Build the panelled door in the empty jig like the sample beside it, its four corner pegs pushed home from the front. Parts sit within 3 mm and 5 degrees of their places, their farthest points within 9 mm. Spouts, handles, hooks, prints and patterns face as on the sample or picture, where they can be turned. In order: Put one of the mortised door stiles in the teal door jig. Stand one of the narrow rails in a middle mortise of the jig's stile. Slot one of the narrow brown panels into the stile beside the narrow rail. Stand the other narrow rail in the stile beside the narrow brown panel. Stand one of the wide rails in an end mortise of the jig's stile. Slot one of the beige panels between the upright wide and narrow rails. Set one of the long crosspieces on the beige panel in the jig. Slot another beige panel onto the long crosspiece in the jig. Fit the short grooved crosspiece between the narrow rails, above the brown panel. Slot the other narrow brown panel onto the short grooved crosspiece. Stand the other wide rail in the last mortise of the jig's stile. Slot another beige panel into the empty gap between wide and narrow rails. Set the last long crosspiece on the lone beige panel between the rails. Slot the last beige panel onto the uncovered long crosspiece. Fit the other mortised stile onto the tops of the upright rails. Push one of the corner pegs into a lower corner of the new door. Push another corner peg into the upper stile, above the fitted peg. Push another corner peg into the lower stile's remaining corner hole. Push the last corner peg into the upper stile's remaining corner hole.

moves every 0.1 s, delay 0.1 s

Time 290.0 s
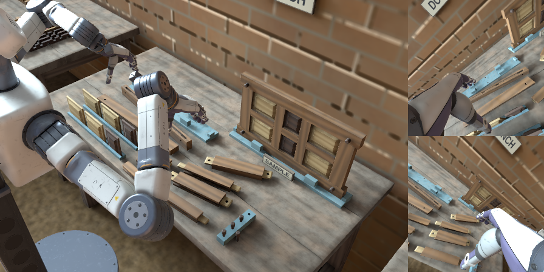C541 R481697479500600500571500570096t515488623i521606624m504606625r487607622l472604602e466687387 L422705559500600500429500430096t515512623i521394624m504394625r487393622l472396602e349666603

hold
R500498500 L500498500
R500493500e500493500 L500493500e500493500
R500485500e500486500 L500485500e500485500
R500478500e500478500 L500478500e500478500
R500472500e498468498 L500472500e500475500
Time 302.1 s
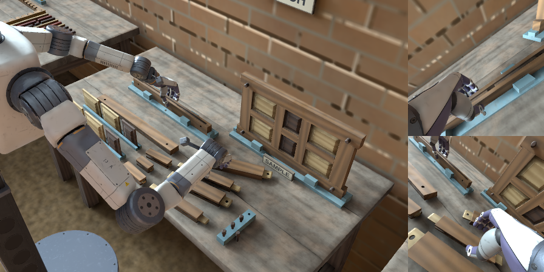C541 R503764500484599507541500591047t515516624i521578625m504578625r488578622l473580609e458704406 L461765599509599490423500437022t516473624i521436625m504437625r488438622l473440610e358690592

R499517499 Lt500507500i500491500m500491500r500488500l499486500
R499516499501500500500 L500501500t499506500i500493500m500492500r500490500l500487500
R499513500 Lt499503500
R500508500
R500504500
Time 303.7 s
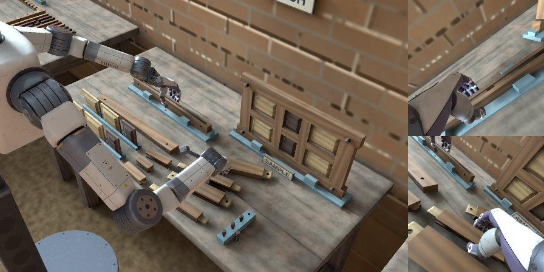C541 R503773499484598508541499591032t515521625i521570625m504568626r488567622l473569609e456708407 L461766599509599490423500437038t515480624i521427625m504427625r488426622l473425610e358690592

Rt501519496i500493499m500498499
Rt501519495i500492498m500496498r500497499
Rt501518495i500489497m500494498r500496499l500498500
hold
Rt500517496
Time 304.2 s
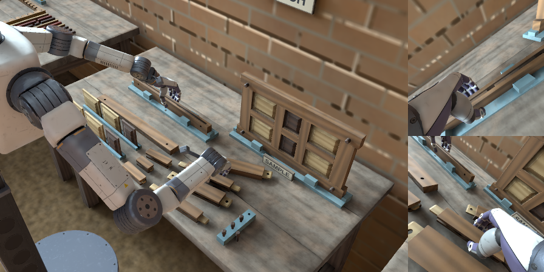C541 R503773499484598508541499591029t516525624i521570625m504568625r487566622l473567609e456708407 L461766599509599490423500437038t515480624i521427625m504427625r488426622l473425610e358690592

Ri499489498
hold
hold
hold
R500496500 L500496500
R500490500 L500490500
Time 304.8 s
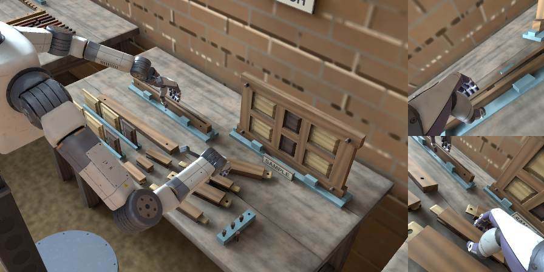C541 R503773499484598508541499591029t516524624i520569625m504567625r487565622l472565609e456708407 L461766599509599490423500437038t515480624i521427625m504427625r488426622l473425610e358690592

R500480501 L500481500e498488507
R499473502500499499500t499518495 L500474500t500494500i500505500m500505500r500505500l500504500e497484509
R496469507500497496500 L499465499501498500500e496481511
R493471512501496493500 L499458500504496500500t500495500i500505500m500505500r500506500l500504500
R488476520502493489500 L499451499507492500500t500495500i500505500m500505500r500505500l500504500
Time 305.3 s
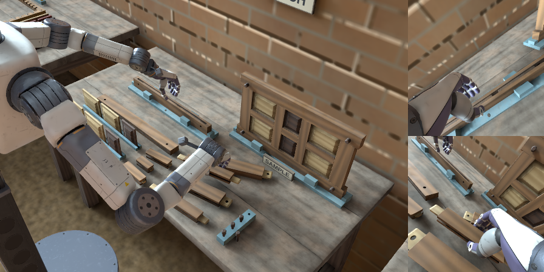C541 R502762501487599508539498592029t516525624i520569625m504567625r487565622l472565609e458704405 L460754599509599491424501435029t515475624i521431625m504431625r488431622l473428610e357685595

R486481525502491486500 L498447498509490501500t500500499i499500500m501500500l500505500
R483485530502489484500 L498444498509490501500t500495499i500503500m500501500
R483486530502489483500 L499443499508492502500t500498500i500502500m500502500e508472505
R482486530502489483500t498518495r501496499 L499444500505496503500t500495499i500504499e508469505
R483485530502489483500 L500444500502499503500t501489497i500506498m500504499e506468505
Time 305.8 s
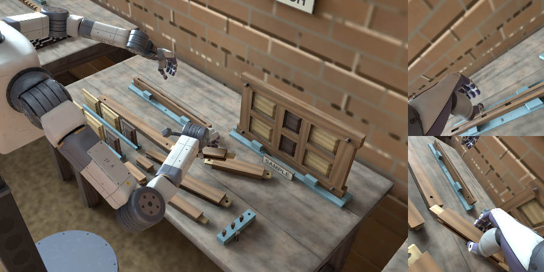C541 R495753514511599511522487597029t516525624i520569625m504567625r487565622l472565609e458706407 L460728599508600506434510426020t515471624i521435625m504435625r488435622l473433610e358675598

R483486530503489483500 L500444501499501504500t500499500i500501500m500501500
R483487530503489483500 L501444502497503504500t500496499i500502499m500501499
R482487530503490483500 L501447501495504504500t499506502i500497501m500499500
R483486530502490483500 L501453501495504503500
R483486529502489483500 L500465501497503503500e503480500
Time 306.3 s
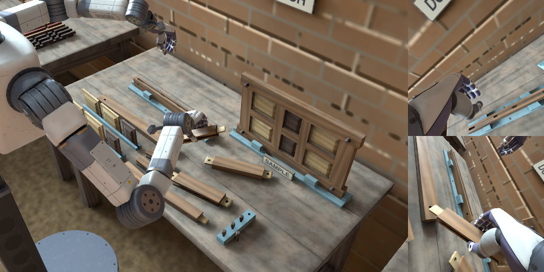C541 R488746528536591519499480598029t515524624i520569625m504567625r488565622l472565609e457711414 L460701599502600502431503428015t515467623i521438625m504437625r488435622l473433610e360661600

R484487529502489483500 L500477501498502502500e501486500
R484487529502489483500 L500489501e500493500
R483487529502489483500 Le500498500
R483487530502489482500
R483488529502489483500
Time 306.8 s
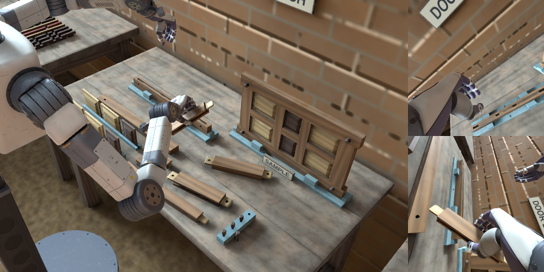C541 R480739543556577531475480595029t515524624i520569625m504567625r488565622l472565609e456716424 L460693599500600500429500430019t515470624i521436625m504436625r488435622l473433610e361655600

R485487529503489483500
R485488528503489483500
R485488529502490483500
R484488529502490483500
R484487529502489483500
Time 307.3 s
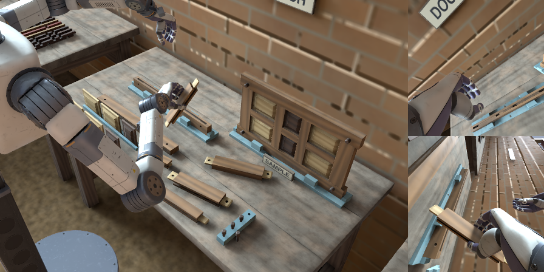C541 R473733558569557545454487588029t515524624i520569625m504567625r488565622l472565609e455719434 L460693599500600500429500430019t515470624i521436625m504436625r488435622l473433610e361655600

R485488529502489483500
R485488529502489483500
R486488528502489483500
R486488528502489484500
R489490528502490484500
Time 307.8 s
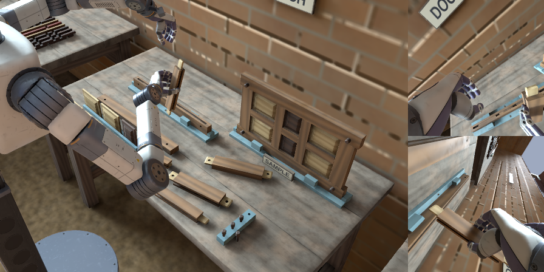C541 R466726573573534560437500577029t515524624i520569625m504567625r488565622l472565609e457718444 L460693599500600500429500430019t515470624i521436625m504436625r488435622l473433610e361655600

R492493528502491486500
R497497527502492488500
R504503525501494492500
R510509521501497495500
R511509515
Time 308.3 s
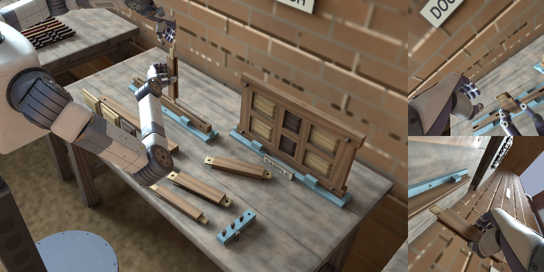C541 R464724586570518570428512569029t515524624i520569625m504567625r488565622l472565609e460715455 L460693599500600500429500430019t515470624i521436625m504436625r488435622l473433610e361655600

R508508510
R505503505
Rt497518495i501490497m501496499l500499500 L500500499
hold
hold
